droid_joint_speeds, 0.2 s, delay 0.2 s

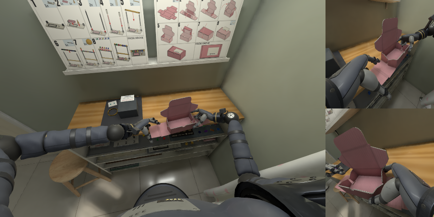R joints 6 23 13 86 83 -75 -6, 499 -251 847, -11 84 -53, 99 14 2, 90, tips 17 -4 124, 25 105 125, 8 97 126, -10 43 56, -22 42 51. L joints 68 43 -104 114 21 -22 95, 438 -13 868, -17 -58 -80, -90 42 -12, 96, tips 15 12 123, 24 -105 125, 7 -106 125, -10 -40 66, -22 -39 60. Torso joints 713. Base. Head -9 49. Camera 125 -12 1422, 65 -10 -75, -15 -99 0

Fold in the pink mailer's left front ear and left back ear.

[0.00, 0.00, 0.00, 0.00, 0.00, 0.00, 0.00, 0.22, 0.000, 0.000, 0.000, 0.000, 0.000, 0.000, 0.000, 0.000, 0.000, 0.000, 0.000, 0.000, 0.000, 0.000, 0.000, 0.38, -0.01, -0.35, 0.13, 0.02, -0.02, -0.44, 0.00, 0.000, 0.000, 0.000, 0.000, 0.000, 0.000, 0.000, 0.000, 0.000, 0.000, 0.000, 0.000, 0.000, 0.000, 0.000, 0.000, 0.000, 0.000, 0.00, 0.00, 0.00]
